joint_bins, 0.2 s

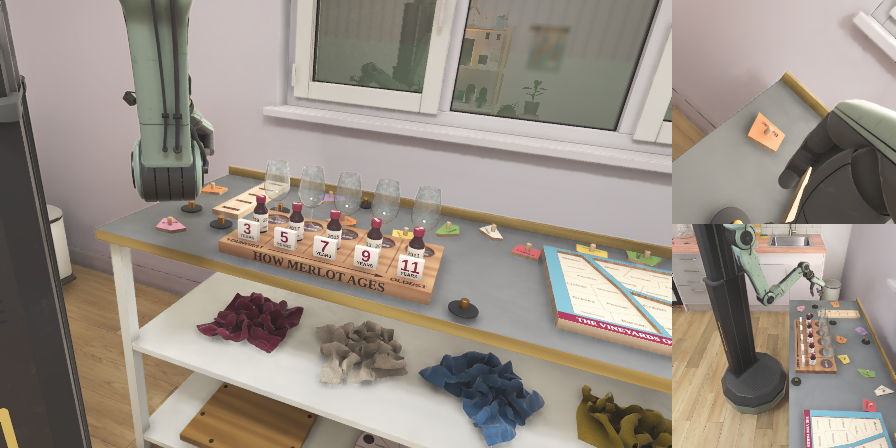R joints -78 12 104 -18 -84 28, 247 535 125, 0 -1 -100, 69 73 0, 22, tips 20 27 149, 20 85 150, 8 53 90, -13 48 80. Torso joints 675. Base. Camera -35 -565 436, 53 76 -38, 84 -54 8

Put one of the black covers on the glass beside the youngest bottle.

128 124 115 129 145 130 50 128 128 128 128 128 128 128 128 128 128 128 128 128 128 128 128
